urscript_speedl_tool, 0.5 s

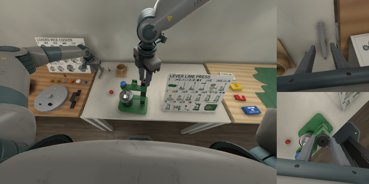R 33 387 311, 1 100 0, 53 0 -85, 43. L -377 642 650, 2 97 26, -100 0 6, 45. Base. Camera 702, 0 85 53, 100 0 0

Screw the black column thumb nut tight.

speedl(in_tool([0.000, -0.001, 0.002, 0.00, -0.01, -1.15]), a=5) # right
rq_move(169) # right
speedl(in_tool([0.000, 0.000, 0.000, 0.00, 0.00, 0.00]), a=5) # left
rq_move(166) # left
set_base([0.000, 0.000, 0.000])
